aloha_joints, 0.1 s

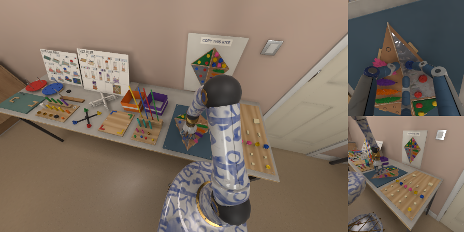R joints -30 36 -5 121 8 23 -30, 410 170 779, 0 1 -100, 66 75 0, 32, tips 0 -24 147, 21 12 147, -21 12 147. Torso joints 504. Base. Camera 11 170 1519, 58 15 -80, 25 -97 0
[-0.515, 0.635, -0.079, 2.107, 0.135, 0.402, -0.522, 0.23, 0.000, -0.024, 0.147, 0.021, 0.012, 0.147, -0.021, 0.012, 0.147, 0.504, 0.000, 0.000, 0.000]

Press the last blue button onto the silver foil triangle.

[-0.486, 0.643, -0.075, 2.109, 0.131, 0.393, -0.544, 0.23, 0.000, -0.024, 0.147, 0.021, 0.012, 0.147, -0.021, 0.012, 0.147, 0.503, 0.000, 0.000, 0.000]
